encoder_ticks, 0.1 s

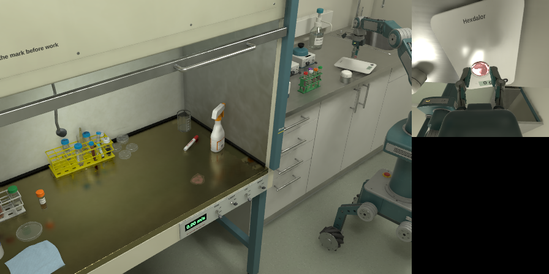R joints 32 51 50 0 80 -32, 581 -353 980, -1 0 -100, -1 -100 0, 34. Base. Camera -413 1996 1941, 58 -60 -55, -72 -69 0
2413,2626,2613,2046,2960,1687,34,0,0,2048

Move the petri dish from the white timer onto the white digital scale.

2416,2641,2631,2045,2925,1685,31,0,0,2048
